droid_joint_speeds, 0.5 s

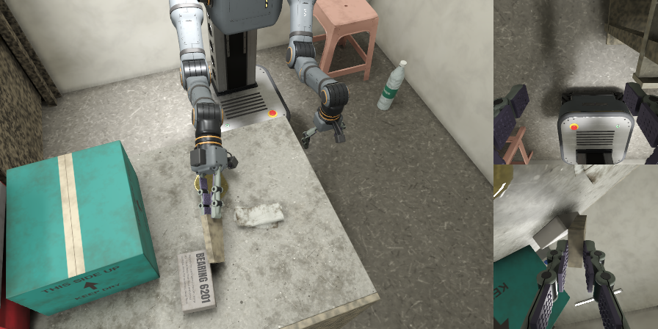R joints 61 8 59 -7 -50 51, 847 -345 845, 91 -24 -32, 40 69 61, 17. L joints 45 -16 70 -13 -115 6, 596 96 598, 0 0 -100, 0 -100 0, 106. Torso joints 378. Camera 1212 -388 1590, -52 18 -84, 32 95 1

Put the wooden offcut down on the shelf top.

[-0.36, -0.03, 0.79, 0.16, -0.25, 0.28, 1.00, 0.00, 0.00, 0.00, 0.00, 0.00, 0.00, 0.00, 0.000]
